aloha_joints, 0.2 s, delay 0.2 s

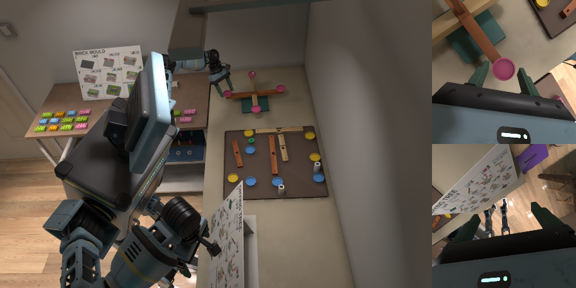R joints 143 42 -87 104 -63 106 -114, 431 -198 403, 0 0 -100, 0 -100 0, 110. L joints 106 122 -111 63 -41 71 -100, 94 775 104, 44 -21 -87, -42 -91 1, 62. Torso joints 428. Base. Camera 727 -471 1274, -35 56 -75, 91 39 -12
[1.850, 2.135, -1.935, 1.094, -0.721, 1.235, -1.742, 0.56, 2.500, 0.741, -1.514, 1.818, -1.098, 1.851, -1.985, 1.00, 0.428, 0.000, 0.000, 0.000]

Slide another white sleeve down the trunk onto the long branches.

[1.819, 2.153, -1.845, 1.113, -0.749, 1.280, -1.691, 0.56, 2.497, 0.741, -1.516, 1.818, -1.100, 1.849, -1.987, 1.00, 0.429, 0.000, 0.000, 0.000]
